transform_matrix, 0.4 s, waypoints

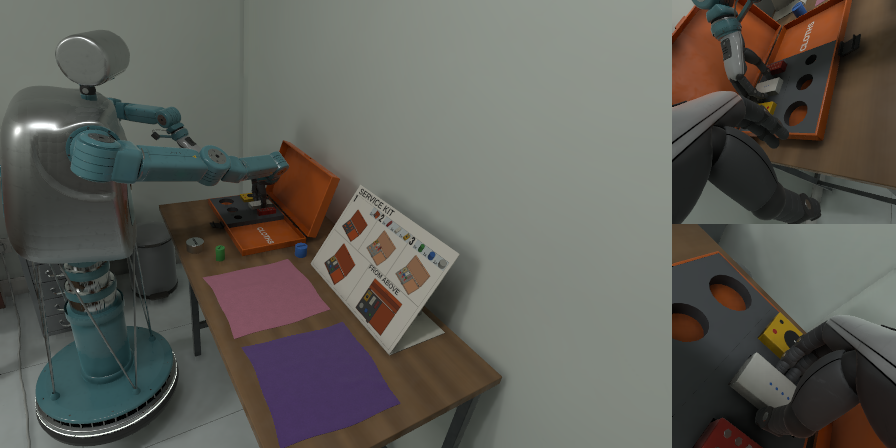R 598 49 41, 0 0 -100, -2 100 0, 39, tips 14 18 124, 20 72 125, 3 72 125. L 398 231 112, 0 0 -100, -71 70 0, 71, tips 15 -4 124, 21 -90 125, 4 -90 126. Base. Camera 68 -1273 730, 50 73 -47, 85 -51 12
right matrix: -1.000 -0.024 0.003 0.598 -0.024 1.000 -0.002 0.049 -0.003 -0.002 -1.000 0.041; gripper: 0.039; thumb: 0.014 0.018 0.124; index: 0.020 0.072 0.125; middle: 0.003 0.072 0.125
left matrix: -0.700 -0.714 0.000 0.398 -0.714 0.700 -0.002 0.231 0.002 -0.001 -1.000 0.112; gripper: 0.071; thumb: 0.015 -0.004 0.124; index: 0.021 -0.090 0.125; middle: 0.004 -0.090 0.126
base: 0.000 0.000 0.000

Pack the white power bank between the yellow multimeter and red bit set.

right matrix: -1.000 -0.024 0.003 0.598 -0.024 1.000 -0.002 0.049 -0.003 -0.002 -1.000 0.052; gripper: 0.052; thumb: 0.015 0.013 0.124; index: 0.021 0.080 0.125; middle: 0.003 0.080 0.125
left matrix: -0.833 -0.553 0.000 0.376 -0.553 0.833 0.000 0.133 0.000 0.000 -1.000 0.106; gripper: 0.078; thumb: 0.015 -0.001 0.124; index: 0.021 -0.094 0.125; middle: 0.004 -0.094 0.126
